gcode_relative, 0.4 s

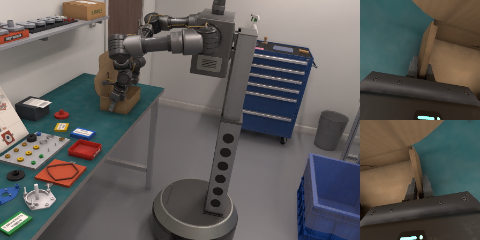R 539 -92 36, 34 1 -94, 0 -100 -1, 15. L 539 134 21, 32 0 -95, 0 -100 0, 13. Base. Camera -38 1702 791, 11 -89 -44, -98 -17 11

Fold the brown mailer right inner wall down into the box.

T1 G91 G1 X0.4 Y0.1 Z-3.7 A0.0 B0.0 C0.0 S11.5
T2 G91 G1 X-0.2 Y0.1 Z0.3 A0.0 B0.0 C0.2 S9.6
